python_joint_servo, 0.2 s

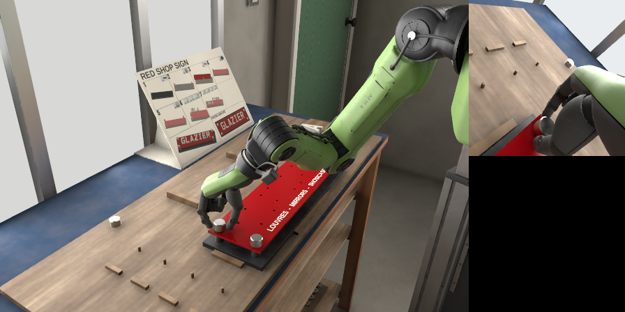R joints 1 28 123 -100 52, 440 -332 69, 0 0 -100, 70 -72 0, 15, tips 14 27 124, 17 69 125, 7 45 69, -10 42 62. Torso joints 739. Base. Camera 834 242 579, -53 -71 -45, -80 60 1
arm.servo_j([0.023, 0.489, 2.151, -1.741, 0.900])
arm.gripper.move(0.015)
arm.move_thumb(0.014, 0.027, 0.124)
arm.move_index(0.017, 0.069, 0.125)
arm.move_middle(0.007, 0.045, 0.069)
arm.move_ring(-0.010, 0.042, 0.062)
torso.move(0.739)
base.move(0.000, 0.000, 0.000)

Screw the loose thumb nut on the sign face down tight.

arm.gripper.move(0.007)
arm.move_thumb(0.000, 0.033, 0.124)
arm.move_index(0.030, 0.063, 0.125)
